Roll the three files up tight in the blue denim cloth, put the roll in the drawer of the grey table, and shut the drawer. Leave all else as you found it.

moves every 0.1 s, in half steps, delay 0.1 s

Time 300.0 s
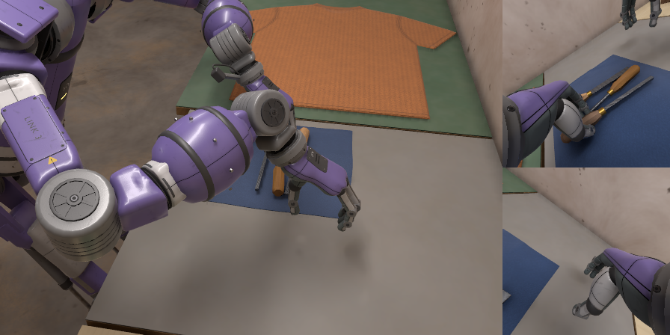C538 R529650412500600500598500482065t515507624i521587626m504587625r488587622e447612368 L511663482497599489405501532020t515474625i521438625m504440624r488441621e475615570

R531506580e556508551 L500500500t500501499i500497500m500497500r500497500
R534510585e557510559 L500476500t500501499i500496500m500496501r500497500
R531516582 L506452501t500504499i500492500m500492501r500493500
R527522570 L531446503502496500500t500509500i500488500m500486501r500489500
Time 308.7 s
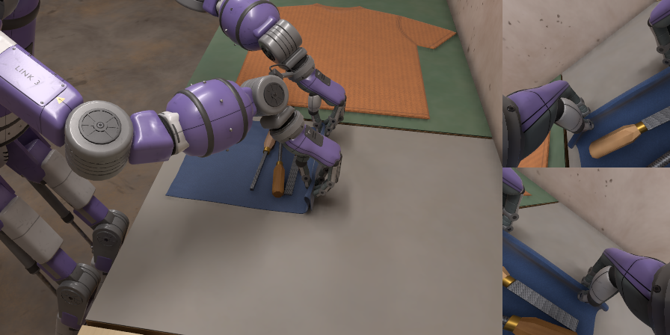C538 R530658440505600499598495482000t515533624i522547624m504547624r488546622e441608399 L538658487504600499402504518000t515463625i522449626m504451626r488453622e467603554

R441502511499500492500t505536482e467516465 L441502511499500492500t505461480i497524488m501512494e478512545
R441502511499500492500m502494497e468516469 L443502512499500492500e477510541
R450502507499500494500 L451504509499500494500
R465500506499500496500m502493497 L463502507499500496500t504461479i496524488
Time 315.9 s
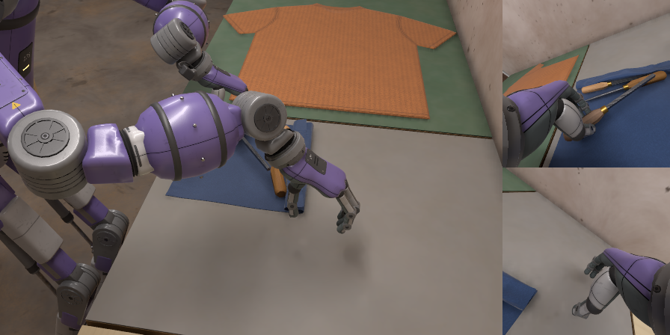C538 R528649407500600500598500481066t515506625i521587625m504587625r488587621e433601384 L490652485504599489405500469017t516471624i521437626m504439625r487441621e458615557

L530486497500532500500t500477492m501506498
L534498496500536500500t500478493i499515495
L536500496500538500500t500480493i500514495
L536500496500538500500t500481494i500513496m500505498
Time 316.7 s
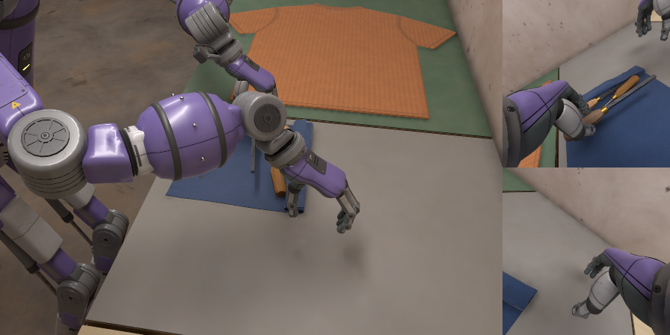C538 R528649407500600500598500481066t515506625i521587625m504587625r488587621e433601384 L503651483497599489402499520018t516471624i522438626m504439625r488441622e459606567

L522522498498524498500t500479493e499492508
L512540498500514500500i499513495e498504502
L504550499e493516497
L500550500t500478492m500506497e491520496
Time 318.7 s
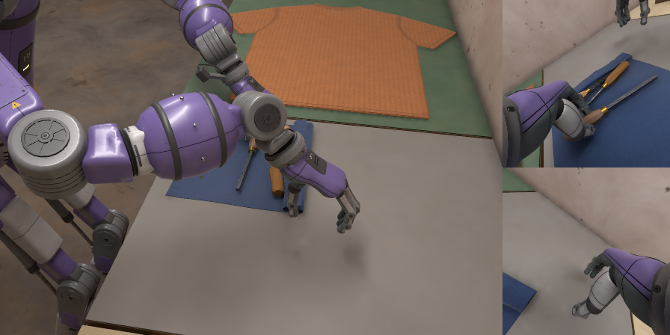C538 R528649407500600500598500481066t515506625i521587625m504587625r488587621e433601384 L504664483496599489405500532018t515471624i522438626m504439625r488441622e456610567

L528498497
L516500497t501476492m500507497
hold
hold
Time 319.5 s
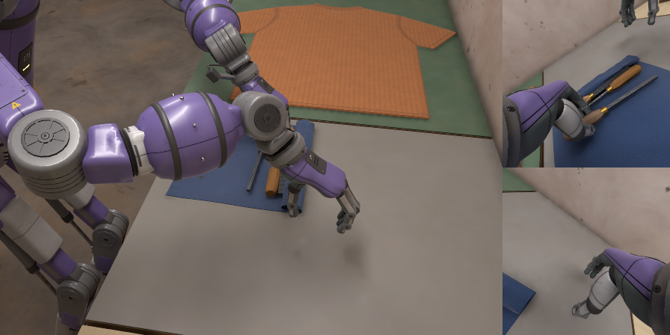C538 R528649407500600500598500481066t515506625i521587625m504587625r488587621e433601384 L508664482496599489405500532018t515471624i522438626m504439625r488441622e458609566

hold
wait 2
Rt500502499i500496500m500497500r500496500 Lt501483495i499510497m500505498r500501500
Rt500508499i500490500m500491500r500491500 Lt500495499i500503499m500501499
Rt500511500i500487501m500488501r500488500 Lt500501500i500499500m500499500r500499500
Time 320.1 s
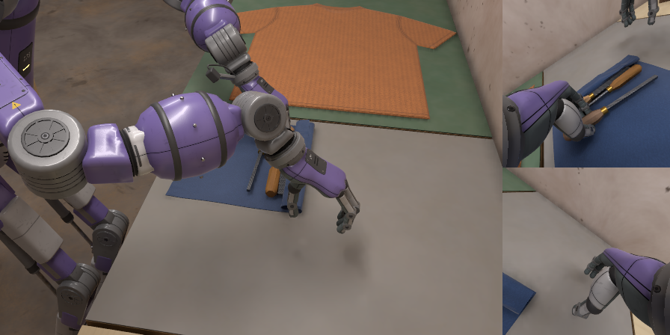C538 R528649407500600500598500481062t515508624i521585625m504585625r488585621e433601384 L508664482496599489405500532018t515472624i521438626m504439625r488440622e458609566

Rt500502500i500499500m500500501r500494500 Lt500501500i500499500m500499500r500499500
Rt500511499i500495499m500498499r500495500 Lt500501500i500498500m500498500r500498500
Rt500501500i500496500m500496500 Lt500502500i500498500m500497500r500497500
Rt500504500m500495500r500497500 Lt500505500i500493500m500492500r500491500
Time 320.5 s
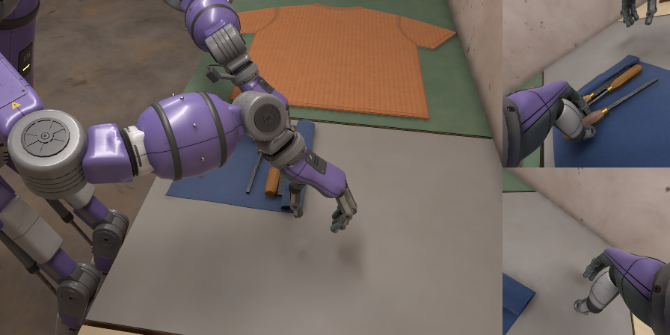C538 R528649407500600500598500481044t515518624i521576625m504578625r488575622e433601384 L508664482496599489405500531023t515474624i522436626m504437625r488439622e458609566

Rt500502500m500496500 Lt500507500i500491500m500490501r500490500
Rt501513498i500494498 Lt500504500i500493500r500491500
Rt500501501i500500499 Lt500501500
Rt499498501i500502500 Lm500499500
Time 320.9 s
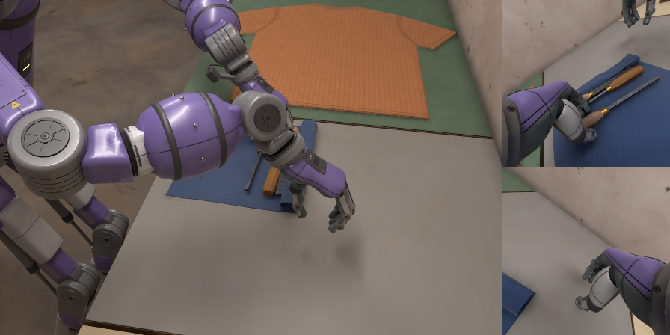C538 R528649407500600500598500481031t516525623i521570625m504573625r488573622e433601384 L508664482496599489405500531038t515480624i522427626m504428625r488428622e458609566

Rt499495501i500503501
hold
hold
R497502505 L500494500
R486506525 L502470502e507482507
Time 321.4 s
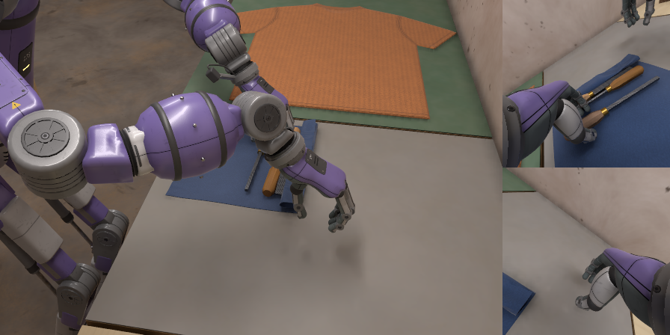C538 R528649407500600500598500481037t515521624i521573625m504573625r488573622e433601384 L508664482496599489405500531038t515479624i522427626m504427625r488427622e458609566

R474512549500500498500 L510448508502498498500e512470510
R466516569 L532456529506492497500
R460520581500498498500 L554476549509488496500
R461520576500500498500 L564494560511486494500
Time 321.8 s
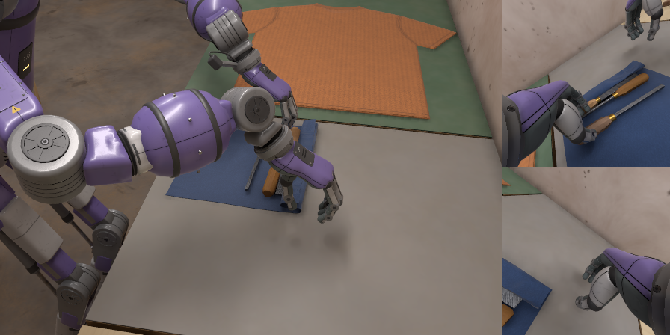C538 R522652419501600500598499482037t515521624i521573625m504573625r488573622e432605385 L512655486498600491404501528038t515479624i522427626m504427625r488427622e460604568

R466518567500500498500 L561502556511486494500
R475512551 L548504542509488494500
R482508536 L536502530508492497500
R491504518500500500500 L517500515504496497500
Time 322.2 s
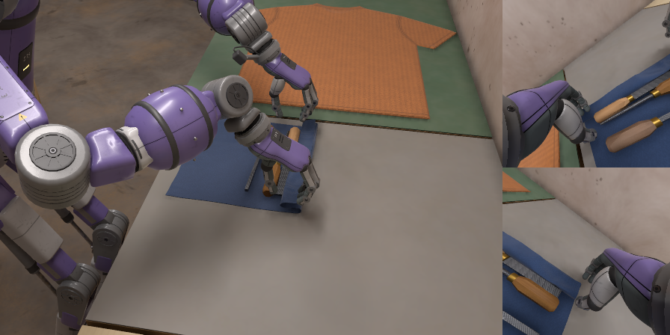C538 R515655432503600499598497482037t515521624i521573625m504573625r488573622e432609388 L524656497502600499402503519038t515479624i522427626m504427625r488427622e460603568

hold
hold
R502504498 L502504500
R506518499 L512518498
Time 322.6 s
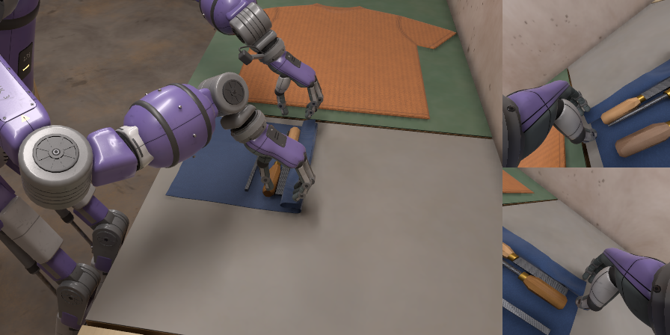C538 R515655433503600499598497482037t515521624i521573625m504573625r488573622e432609388 L526655499503600499402503518038t515479624i522427626m504427625r488427622e460603568

R509536503e501508508 L521534494
R507540503 L519540494
R504532499 L509534496
R500518500 L500520500
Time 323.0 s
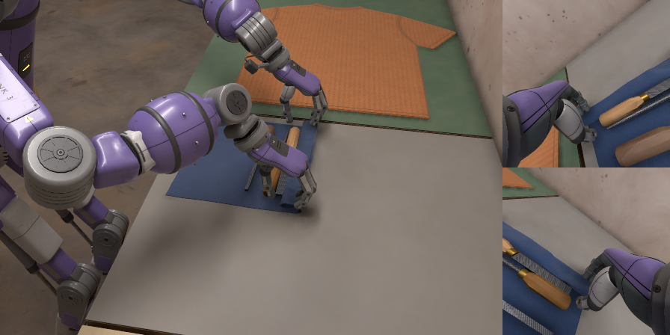C538 R516662433502600499598498482037t515521624i521573625m504573625r488573622e432611390 L529662498503600500402503518038t515479624i522427626m504427625r488427622e461606564

L498508500
R500500500
hold
Rt500503500i500497500m500498500r500497500 Lt500497500i499504500m500503500r500503500
R498502500t500506500i500495500m500496500r500495500 L498500500t500495500i499507500m500505500r500506500
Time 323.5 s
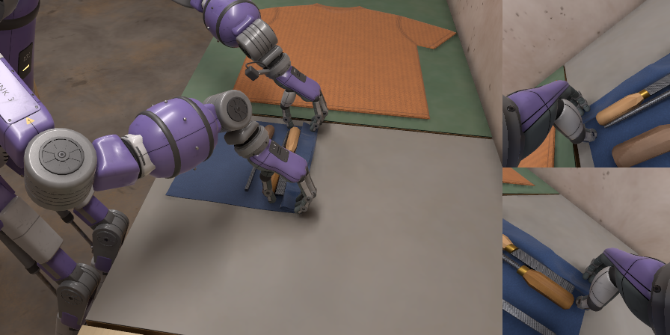C538 R516664433503600499598497482036t515521624i521572625m504572625r488573621e432612390 L529664498503600499402503518036t515479624i521428626m504428625r488427622e460606564

Ri500495500m500496500r500495500 Lt500495500m500505500
R496502501t500505500i500495500m500496500r500495500 L496500501t500495500i500507500m500505500r500506500
R496500501t500504500i500495500m500496500r500495500 L496500501t500496500i500507500m500505500r500506500
R496500501t500504500i500495500m500496500r500495500 L496500501t500496500i500507500m500505500r500506500
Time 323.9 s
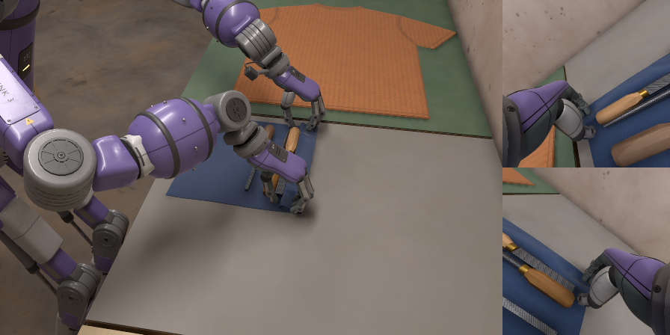C538 R515664433503600499598497482023t515528624i521565625m504567625r488566622e431612390 L528664498503600499402503518022t515472624i521437626m504435625r488435622e460606565

R496500501t500504500i500495500m500496500r500495500 L496500501t500496500i500507499m500505500r500506500
R496500501t500504500i500495500m500496500r500495500 L496502501t500496500i500507499m500505500r500506500
Rt500504500i500495500m500496500r500495500 L496502501t500495500i500506500m500505500r500506500e502494502
R498500500t500505500i500494500m500496500r500495500 L496500501t500495500i500505500m500505500r500506500
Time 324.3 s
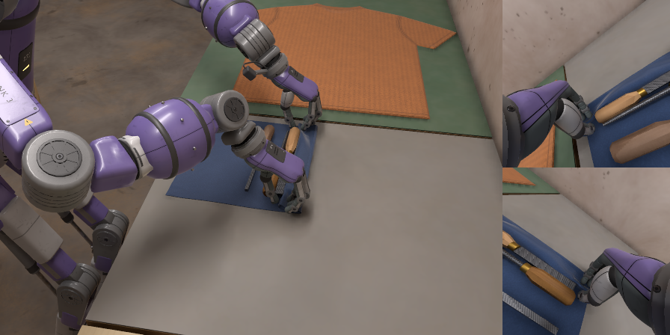C538 R515664433503600499598497482013t515533624i521559626m504562625r488559622e431612389 L527664498503600499402503518010t516468624i521445626m504441625r488443622e460606565

R496500501t500505500i500494500m500496500r500495500 Lt499495500i500506500m500505500r500506500
Rt500505500i500494500m500496500r500495500 L498500500t499495500i500506499m500506500r500506499
Rt500505500i500493499m500496500r500495500 Lt500495500i500506499m500506500r500506499
Rt500506499i500492498m500495500r500495500 Lt500494500m500506500
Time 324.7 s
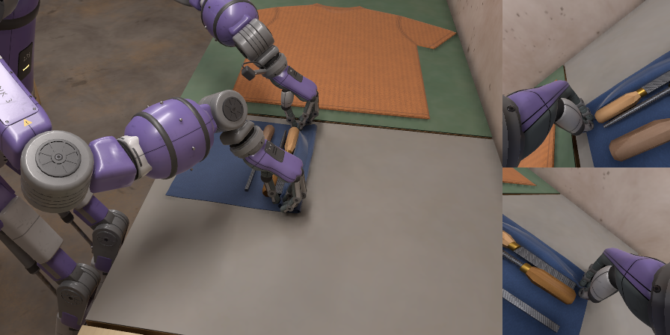C538 R514664434503600499598497482002t515538625i521553626m504557625r488553622e431612389 L527664498503600500402503518000t515462625i521451625m504448626r487450621e460606566

Rt500506500i500493498m500495500r500495500 Lt500494500m500506499r500503500
Rt500507499m500495500r500495500 Lt500492499
R500498500t500502499i499498499m500495500 L500498500t501492499
R498484500m500494500 L498484500t502483494i499508497m501505498
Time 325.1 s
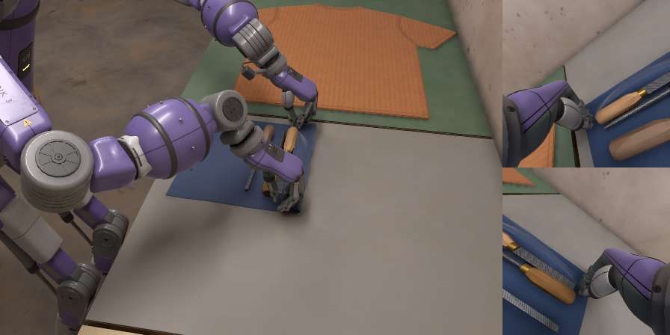C538 R514664434503600499598497482000t515539626i522552626m504552626r488547622e431612389 L527664498503600499402503518000t514461626i521452625m504452626r487453621e460605566

R496468501m500494499 L496470501t504470486i498516493m501508496
R496462501t501518494i499490496m500497497 L496462501t507461478i497521488m501511493
R494468501t503531487i498483493m500494495 L494466501t507463479i497521489
R496480501t505540479i498478489m501491493 L496480503i497520489
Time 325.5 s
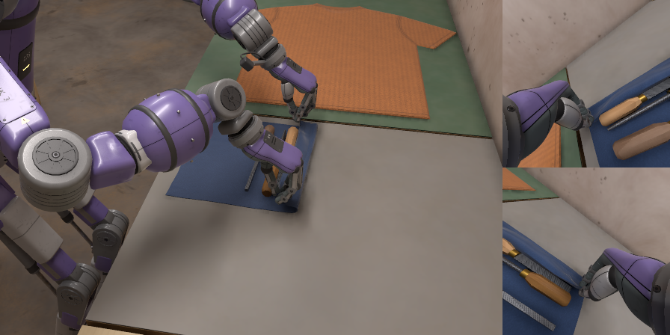C538 R513657434503600499598497482000t515540625i523552626m504550625r488547622e431610388 L526657498503600499402503518000t513455624i521453625m504452626r487453621e460603567

R500492500
Ri494480490 L502500500t502502501i499497501m499498500r500496500
Ri496478489
Rt505534481
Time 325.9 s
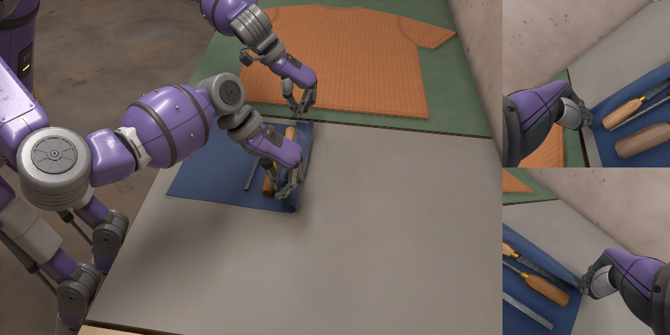C538 R513656434503600499598497482000t514543624i522552626m506553625r488547622e431610387 L526656498503600499402503518000t513458625i521450626m504450626r488451621e460603567

Lt502495498i500502499m500501499
hold
hold
Lt502497499i500501500
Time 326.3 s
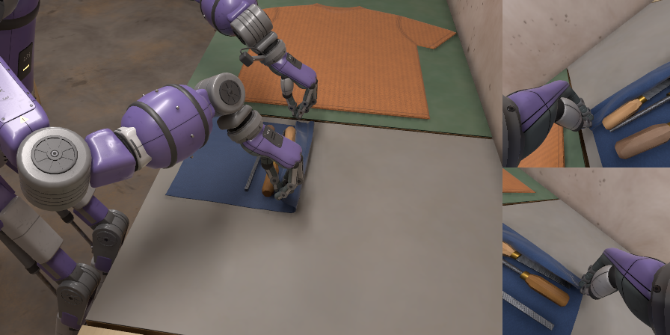C538 R513656434503600499598497482000t514543624i522552626m506553625r488547622e431610387 L526656498503600499402503518000t513457624i521449625m504449625r487449621e460603567

hold
hold
Lt501498499
hold
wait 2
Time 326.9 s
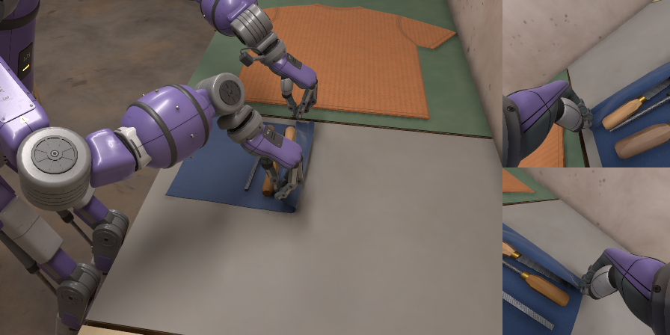C538 R513656434503600499598497482000t514543624i522552626m506553625r488547622e431610387 L526656498503600499402503518000t513458624i521450626m504450625r487449621e460603567

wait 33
Lt501499499i500499500m501500500r500498500
Lt501507500i501489502m500492500r500491501
Lt501518500i502482501m500485501r500486500
Lt501522500i502476501m500483500r500483500
Lt500516500i500483499m500487500r500489500
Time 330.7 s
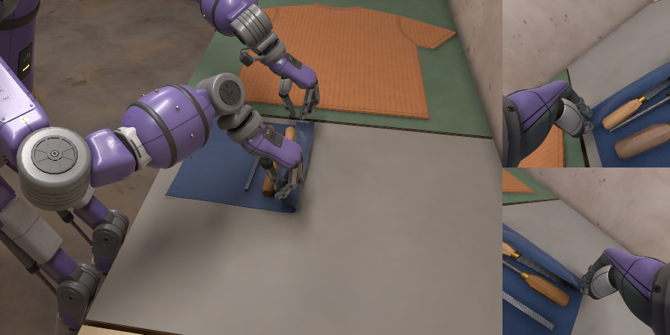C538 R513656434503600499598497482000t514543624i522552626m506553625r488547622e431610387 L526656498503600499402503518024t514473624i523434627m504436626r487436622e460603567

Lt500507500i499491499m500491500r500491500
Lr500495500
Li499500499m500497500
Lt501500500
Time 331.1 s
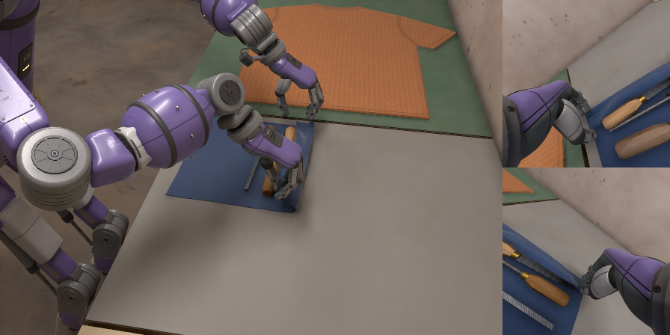C538 R513656434503600499598497482000t514543624i522552626m506553625r488547622e431610387 L526656498503600499402503518039t515480624i521426625m504427626r487427622e460603567

Lt501499500i499501499
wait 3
L506506499
L510510498
L510514498
L506518499
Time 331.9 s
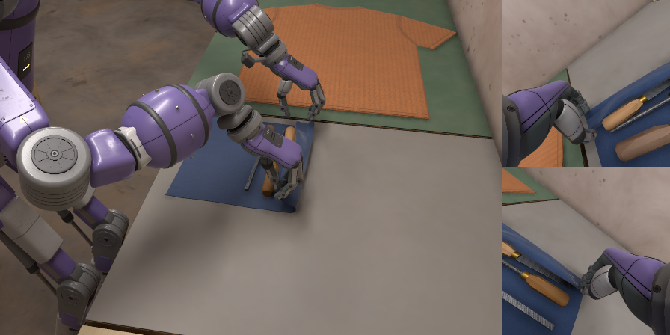C538 R513656434503600499598497482000t514543624i522552626m506553625r488547622e431610387 L527657498503600500402503518038t515480624i521427625m504426626r487426622e461603566

L502522500
L500526500
L500526500
L500522500
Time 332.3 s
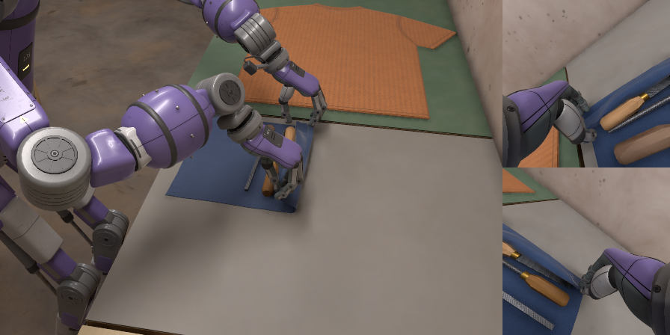C538 R513656434503600499598497482000t514543624i522552626m506553625r488547622e431610387 L528662498503600499402503518038t515480624i521427625m504426626r487426622e460606565

L500512500
hold
hold
hold
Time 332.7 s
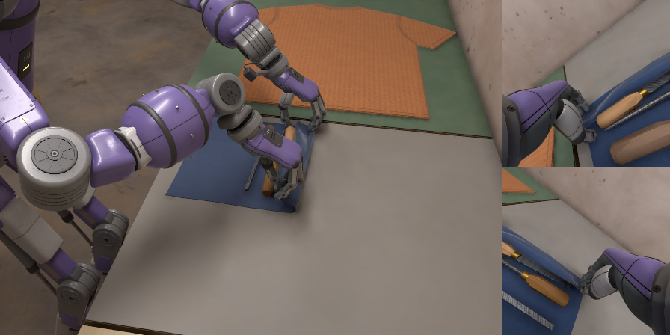C538 R513656434503600499598497482000t514543624i522552626m506553625r488547622e431610387 L528664498503600499402503518038t515480624i521427625m504427625r487426622e460606565

L498502500t500496500i500503500m500505500r500505500
L496502501i500504500
L494502501t500496500i500504500m500505500r500505500
L494500501500500502500t500496500i500504500m500505500r500505500
L494500501i500504500m500505500r500505500
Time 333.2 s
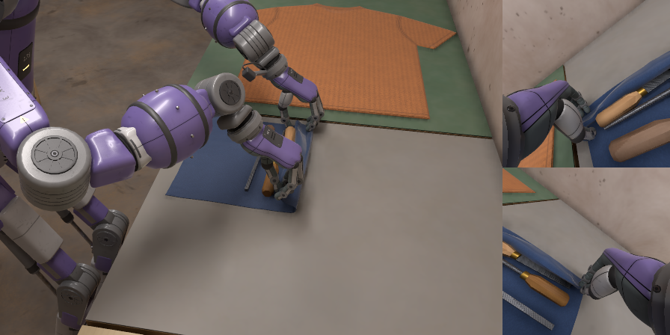C538 R513656434503600499598497482000t514543624i522552626m506553625r488547622e431610387 L527665498503600500402503518029t515475624i521431625m504432625r487432622e460607565

L494500501t500497500i500504500m500505500r500505500
L492502501500500502500t500496500i500504500m500505500r500505500
L492502501i500504500m500505500r500505500
L494500501t500496500i500504500m500505500r500506500
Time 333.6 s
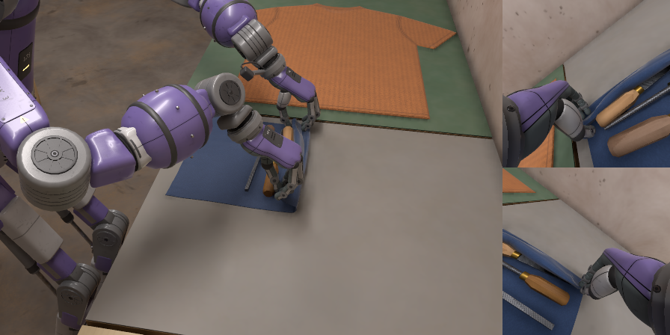C538 R513656434503600499598497482000t514543624i522552626m506553625r488547622e431610387 L526664498502600500402502518020t515471624i521436625m504438625r487439622e459606566

L494502501t500496500i500504500m500505500r500506500
L494502501500500502500t500496500i500504500m500505500r500506500
L494502501t500496500i500504500m500505500r500506500
Lt500496500i500504500m500505500r500506500
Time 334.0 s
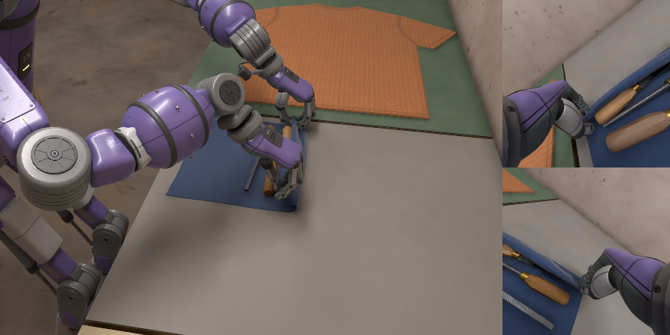C538 R513656434503600499598497482000t514543624i522552626m506553625r488547622e431610387 L524664498501600500402501518009t515467624i521441625m504444625r487446622e459606567

Lt500496500i500504500m500505500r500506500
Lt500495500i500505500m500505500
L500498502t500495500i500505500m500505500
L500484502t500494500i500506500m500505500e505486505
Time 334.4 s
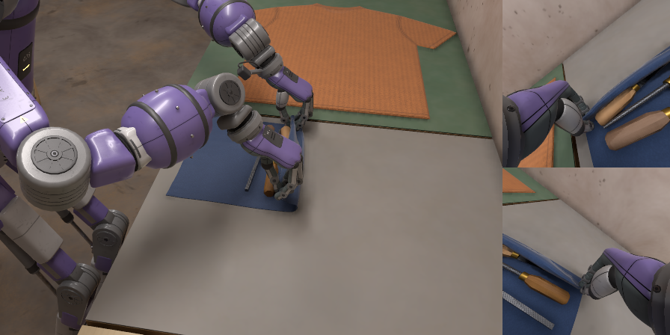C538 R513656434503600499598497482000t514543624i522552626m506553625r488547622e431610387 L524664498501600500402501518002t515464625i521445626m504449626r487453622e459606567

L500468500500500498500t500497499i500507499m500501499
L502458500t500494498i500505498m500503498
L502464500500500498500t501480493i499510496m501508496
L502476500500500498500t503466486i498516493m501512495
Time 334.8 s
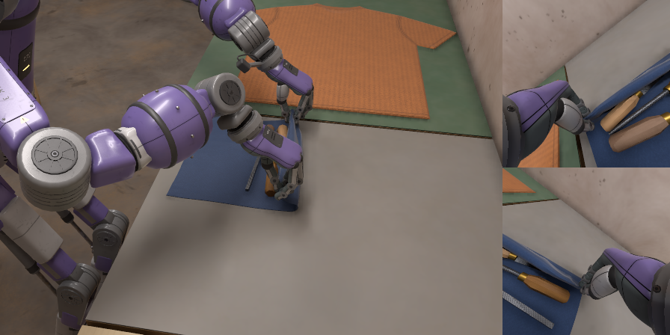C538 R513656434503600499598497482000t514543624i522552626m506553625r488547622e431610387 L524658499502600500402502518000t515465626i521450625m503450626r487453622e460603568

Lt505457479i498520489m502514493
hold
Lt505459479i496521489
Li497523489
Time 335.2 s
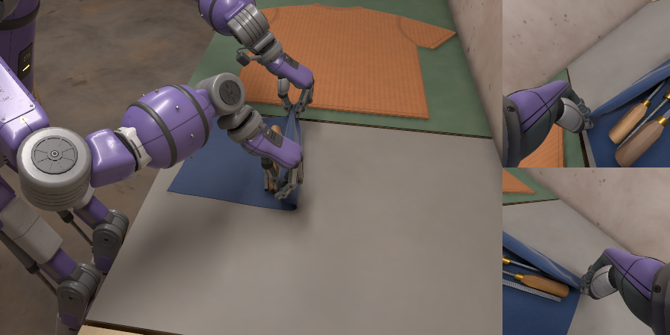C538 R513656434503600499598497482000t514543624i522552626m506553625r488547622e431610387 L524656498503600500402503518000t515461625i521448626m502451626r487453622e460603568

hold
L502500500
L504506499t503470486i498515493m502507495r500496500
L508514499t501492495i499499498m501493498r499486501
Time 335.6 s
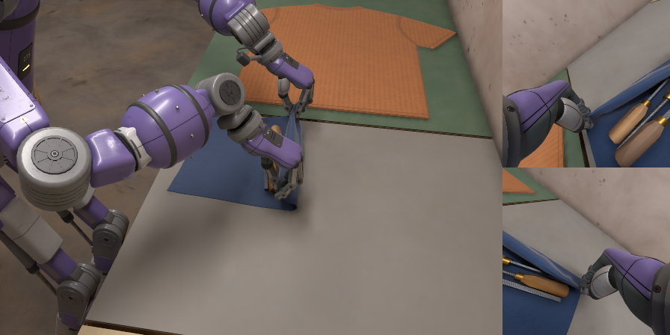C538 R513656434503600499598497482000t514543624i522552626m506553625r488547622e431610387 L525656498503600500402503518000t515461625i522449626m502451626r487453622e460603568

L510520498t499510499i498486500m500482501r500483500
L512520498t498515500i497485500m501487500r501488499
L512520498t499516500i497485499m502487499r501492499
L510518498t500507501i498494500m501495499r500495500
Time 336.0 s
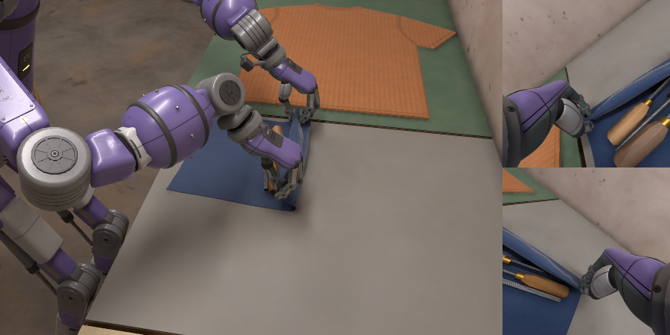C538 R513656434503600499598497482000t514543624i522552626m506553625r488547622e431610387 L527660498503600500402503518020t515471624i522436626m503436626r488436622e460605566

L506512499t500501500i499499500m500498500
L502502500
L498480500m500501500
L494458501
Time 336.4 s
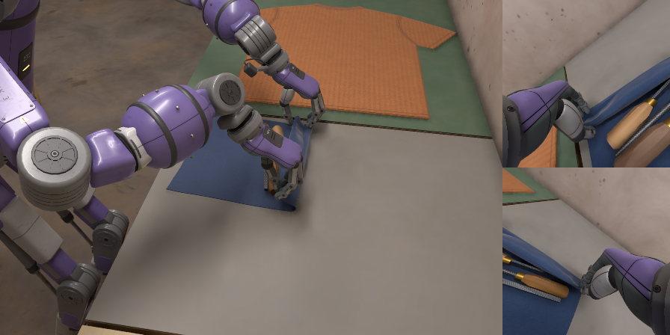C538 R513656434503600499598497482000t514543624i522552626m506553625r488547622e431610387 L528662498503600500402503518027t515474624i521433625m504432625r487432622e461605566

L483454497500500498500
L468464492e499484514
R512496498 L440480481499500496500
R524490498 L415494471499500494500
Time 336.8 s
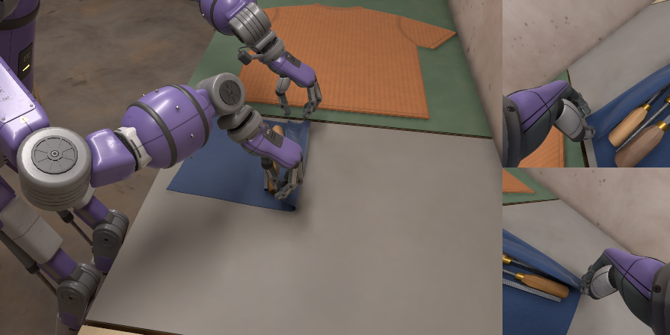C538 R513656434503600499598497482000t514543624i522552626m506553625r488547622e431609388 L523653497504600499402504518027t515474624i521433625m504433625r487432622e460602569

R530488499 L401506467499500494500
R530488499 L405508469499500494500
R530488497e518486509 L415514471499500496500e491522496
R528490497e516486509 L428518474499500496500
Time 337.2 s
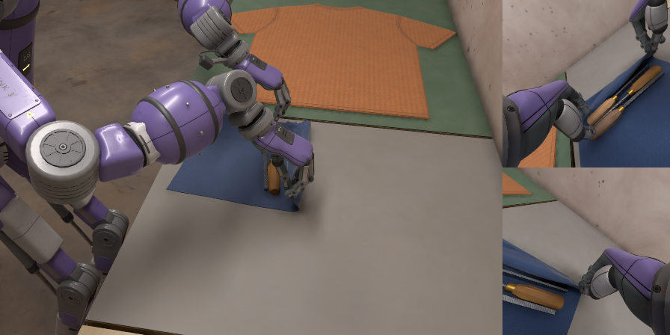C538 R520654433502600499598497482000t514543624i522552626m506553625r488547622e435607391 L503654490509600498402510518027t515474624i521433625m504433625r487432622e457608569

R518494499 L450522483499500496500
L466526490
L483520495
L494508499500500500500
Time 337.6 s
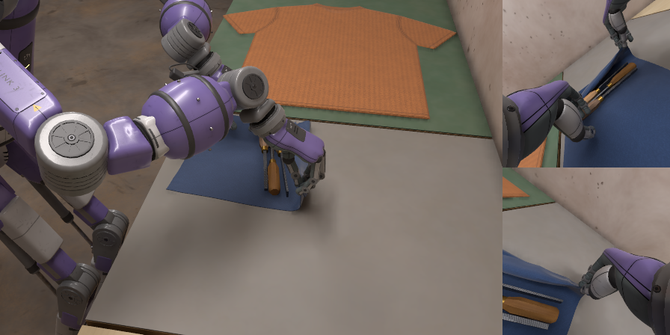C538 R523652433502600499598497482000t514543624i522552626m506553625r488547622e437606392 L494659487512599498402512518027t515474624i521433625m504433625r487432622e455612568

hold
hold
L500514500t500502500i500497500m500497500r500497500
L500526500t500508500i500492500m500492500r500491500
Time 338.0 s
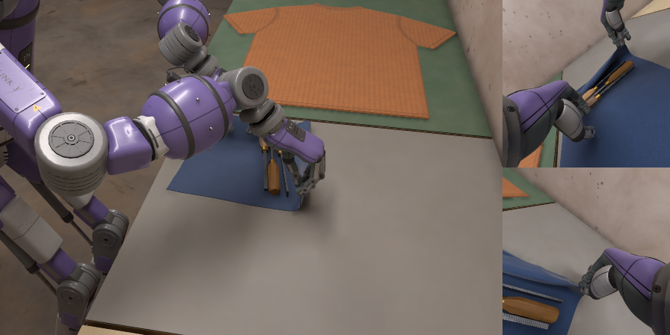C538 R523652433503600499598497482000t514543624i522552626m506553625r488547622e437606392 L493659487512599498402512518027t515474624i521433625m504432625r487432622e454612568

L500528500t500513500i500487500m500487500r500488500
L502520500t500517500i500484500m500484500r500487500
L504510499t500515500i500486500m500486500r500486500
L504504499500500502500t501511500i500491500m500490500
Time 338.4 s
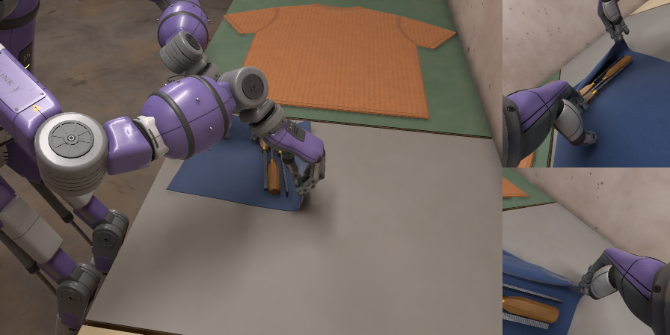C538 R523652433503600499598497482000t514543624i522552626m506553625r488547622e437606392 L494664487512599498402512518056t514487624i521416626m504417625r487418622e453614568

L506506499t501511500
L506506499501500504500t501510500m500497500
L504506499t501509500
L504506499500500502500t501508500
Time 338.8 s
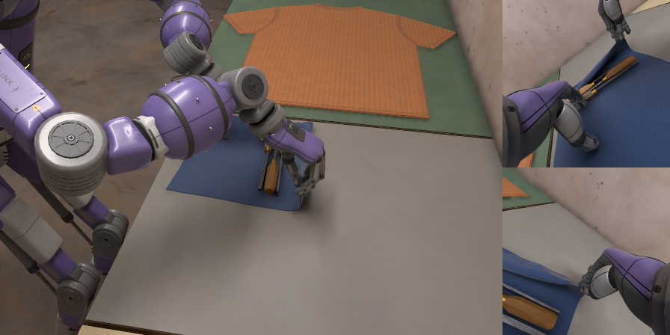C538 R523653433503600499598497482000t514543624i522552626m506553625r488547622e437606392 L495664486510600498402510518070t515495625i521410626m504410625r487410622e454613567

L504504499500500502500t501507499
L504504499500500502500
L506504499500500502500m501499500
L506504499501500504500
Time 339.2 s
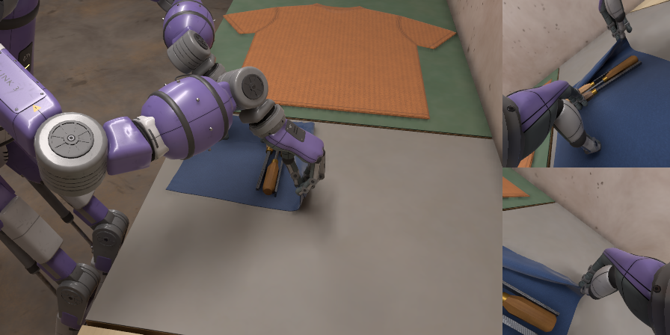C538 R523653433503600499598497482000t514543624i522552626m506553625r488547622e437606392 L496664486508600499402508518074t515499624i521410626m504410625r487410622e455613566

L506502499t501502500
L506502499500500502500t501501500
Lt501499501
L502496500t500498501
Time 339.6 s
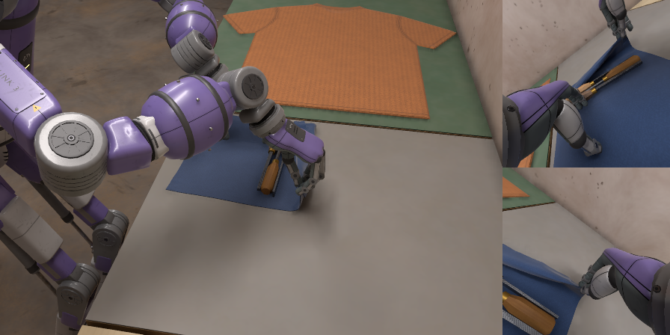C538 R523652433503600499598497482000t514543624i522552626m506553625r488547622e437606392 L497664486506600499402506518077t515501624i521410626m505410625r487410622e455613566

L498476500t500496501m499500500
L498454500500500502500t500496500e513478504
L508446497e520472498
L523450490m500501500
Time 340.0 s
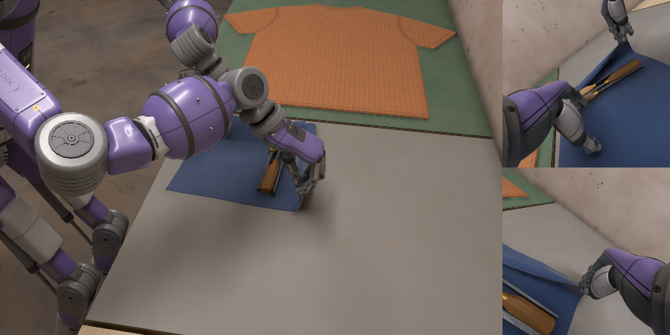C538 R523652433503600499598497482000t514543624i522552626m506553625r488547622e437606392 L497658486505600499402506518073t516497625i521410626m504409625r487410622e458609566

L553466480500500502500
L582478473
L590488471500500502500
L585488474e529482456
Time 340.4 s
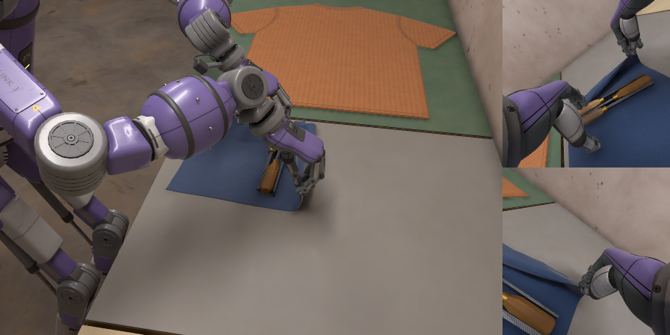C538 R523652433503600499598497482000t514543624i522552626m506553625r488547622e437606391 L510652482504600499402504518072t516497624i521410626m504410625r487410622e463606559

L565492480500500500500
L544494486500500500500
L521498492
L508498499
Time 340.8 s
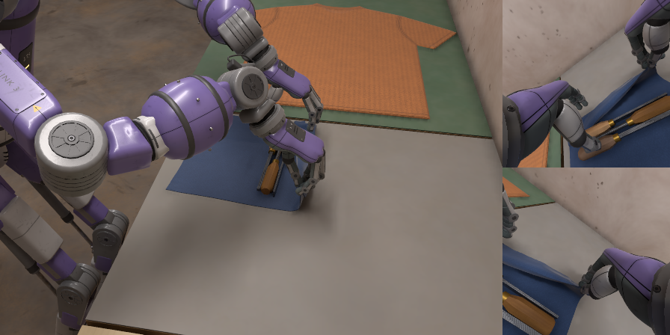C538 R523652433503600499598497482000t514543624i522552626m506553625r488547622e437606392 L522650478503600500402503518072t516497624i521410626m504410625r487410622e467604553

hold
hold
L510510498501500508500t499497500i500502500m500503500r500502500
L521516494503500516500t499495500i500504500m500505500r500504500
